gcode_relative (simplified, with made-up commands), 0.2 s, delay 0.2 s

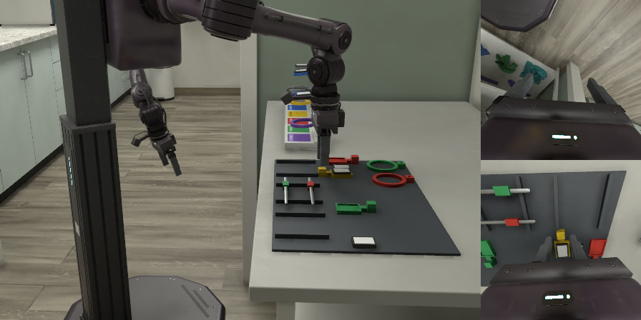R 328 -465 873, 1 0 -100, 47 88 0, 35. L 221 269 638, 29 0 -96, 0 100 0, 110. Base. Camera -431 -1476 1305, 44 83 -33, 88 -47 -1

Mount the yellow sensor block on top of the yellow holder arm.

T1 G91 G1 X-0.4 Y0.2 Z-16.0
